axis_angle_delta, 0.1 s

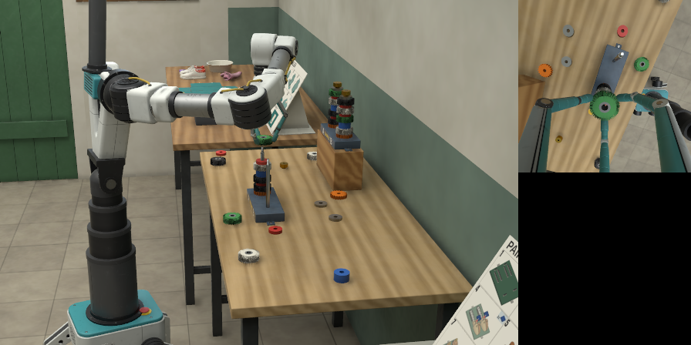R 462 -215 220, 0 -1 -100, -88 47 0, 51, tips 0 -32 199, 28 17 199, -28 16 199. Base. Camera -483 -2220 917, 40 85 -34, 91 -42 0

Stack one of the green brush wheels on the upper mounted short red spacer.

position: 0.3 1.1 0.0; rotation: 0.88 -0.48 0.04 0.3; gripper: 3.6; thumb: 0.0 1.8 -0.4; index: -2.5 -1.4 -0.7; middle: 2.5 -1.3 -0.8
base: 0.0 0.0 0.0
